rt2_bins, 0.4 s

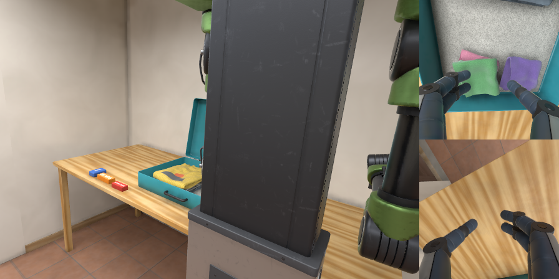R 480 -230 202, 9 0 -100, -94 34 -8, 38, tips 0 -28 145, 12 27 147, -12 27 147. L 530 455 181, 9 0 -100, 100 -4 9, 60, tips 0 39 145, 12 -38 146, -12 -38 146. Base. Camera -518 -149 636, 81 54 -23, 57 -82 6

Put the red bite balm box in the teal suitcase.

0 128 128 128 128 128 128 179 128 128 128 128 128 128 128 128 128 128 128 128 128 128 128 134 128 128 128 128 128 128 128 128 128 126 150 128
